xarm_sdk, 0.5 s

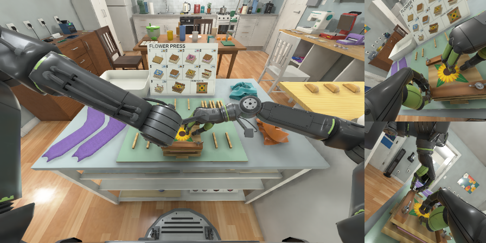R 409 -37 881, 1 50 -86, 1 86 50, 12, tips 15 33 124, 24 61 125, 6 60 126, -10 40 66, -21 39 60. L 357 63 892, -1 0 -100, -93 -37 1, 13, tips 15 -33 125, 24 -61 125, 6 -61 126, -10 -41 66, -22 -39 59. Base. Head 0 46. Camera 102 -2 1258, 70 0 -72, 0 -100 0
right.set_servo_cartesian([409.1, -37.1, 880.6, 149.8, 0.0, 179.0])
right.set_gripper_position(109)
right.move_thumb(15.1, 33.2, 124.3)
right.move_index(23.6, 60.5, 125.1)
right.move_middle(6.2, 60.4, 125.8)
right.move_ring(-9.8, 40.3, 65.8)
right.move_little(-21.2, 39.3, 59.6)
left.set_servo_cartesian([356.7, 62.5, 892.0, 179.7, 0.4, -68.5])
left.set_gripper_position(115)
left.move_thumb(15.5, -32.8, 124.5)
left.move_index(23.7, -60.9, 125.3)
left.move_middle(6.0, -60.9, 125.7)
left.move_ring(-9.9, -40.7, 65.6)
left.move_little(-21.6, -39.3, 59.1)
base.move(0.0, 0.0, 0.0)
head.move(-0.1, 45.9)

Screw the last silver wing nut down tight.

right.set_servo_cartesian([408.8, -37.0, 877.1, 150.0, -0.1, 179.1])
right.set_gripper_position(194)
right.move_thumb(14.1, 24.2, 125.8)
right.move_index(23.6, 60.6, 125.1)
right.move_ring(-9.9, 40.3, 65.6)
right.move_little(-21.4, 39.3, 59.2)
left.set_servo_cartesian([360.5, 62.5, 891.4, 179.7, -0.3, -121.3])
left.set_gripper_position(110)
left.move_thumb(14.3, -33.3, 124.7)
left.move_index(23.7, -60.8, 125.2)
left.move_middle(6.0, -61.0, 125.7)
left.move_ring(-9.9, -40.7, 65.7)
left.move_little(-21.1, -39.4, 58.3)
base.move(-0.1, -0.2, 0.0)
head.move(0.0, 45.9)
